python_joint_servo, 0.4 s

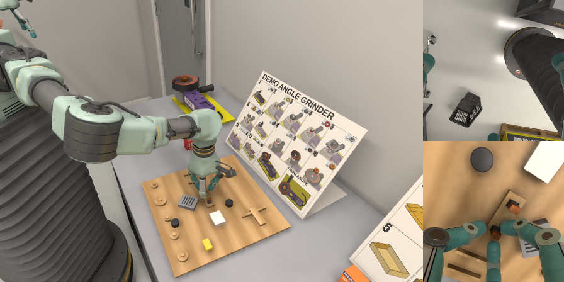R joints 87 122 -109 100 -115 81 2, 101 -666 36, 0 0 -100, -68 74 0, 22, tips 0 -19 147, 16 9 147, -16 9 146. L joints 114 48 -83 115 -113 133 -67, 392 226 338, 0 0 -100, 0 -100 0, 142, tips 0 82 147, 71 -41 147, -71 -41 147. Torso joints 404. Base. Camera -439 -868 663, 75 25 -61, 31 -95 0
right.servo_j([1.522, 2.128, -1.907, 1.745, -2.012, 1.412, 0.043])
right.gripper.move(0.022)
right.move_thumb(0.000, -0.019, 0.147)
right.move_index(0.016, 0.009, 0.147)
right.move_middle(-0.016, 0.009, 0.146)
left.servo_j([1.992, 0.846, -1.446, 2.015, -1.968, 2.317, -1.176])
left.gripper.move(0.142)
left.move_thumb(0.000, 0.082, 0.147)
left.move_index(0.071, -0.041, 0.147)
left.move_middle(-0.071, -0.041, 0.147)
torso.move(0.404)
base.move(0.000, 0.000, 0.000)

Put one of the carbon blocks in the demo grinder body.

right.servo_j([1.522, 2.129, -1.906, 1.744, -2.012, 1.413, 0.041])
right.gripper.move(0.007)
right.move_thumb(0.000, -0.010, 0.147)
right.move_index(0.009, 0.005, 0.147)
right.move_middle(-0.010, 0.005, 0.147)
